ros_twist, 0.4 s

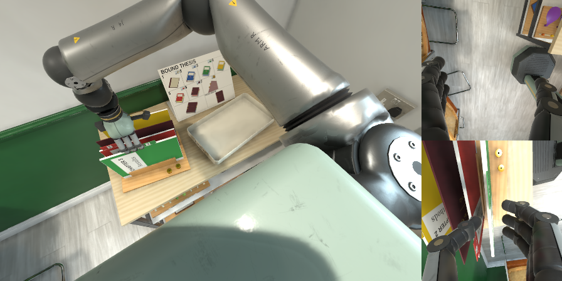R 515 45 1056, 0 0 -100, -99 17 0, 30, tips 0 -25 145, 23 23 147, 0 23 147, -23 23 147. L 389 579 1132, 0 0 -100, 0 -100 0, 126, tips 0 76 145, 23 -74 147, 0 -74 147, -23 -74 147. Base. Head -32 58. Camera 114 -35 1552, 45 -28 -85, -52 -85 0

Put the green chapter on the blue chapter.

right_twist: {linear: {x: 0.012, y: -0.005, z: -0.084}, angular: {x: 0.00, y: 0.00, z: 0.00}}
right_gripper: {position: 0.017}
right_thumb: {thumb_x: 0.000, thumb_y: 0.015, thumb_z: -0.001}
right_index: {index_x: 0.000, index_y: -0.013, index_z: 0.000}
right_middle: {middle_x: 0.000, middle_y: -0.013, middle_z: 0.000}
right_ring: {ring_x: 0.000, ring_y: -0.013, ring_z: 0.000}
left_twist: {linear: {x: 0.000, y: 0.001, z: -0.001}, angular: {x: 0.00, y: 0.00, z: 0.00}}
left_gripper: {position: 0.126}
left_thumb: {thumb_x: 0.000, thumb_y: 0.000, thumb_z: 0.000}
left_index: {index_x: 0.000, index_y: 0.000, index_z: 0.000}
left_middle: {middle_x: 0.000, middle_y: 0.000, middle_z: 0.000}
left_ring: {ring_x: 0.000, ring_y: 0.000, ring_z: 0.000}
cmd_vel: {linear: {x: 0.000, y: 0.000}, angular: {z: 0.000}}
head: {pan: 0.00, tilt: 0.00}
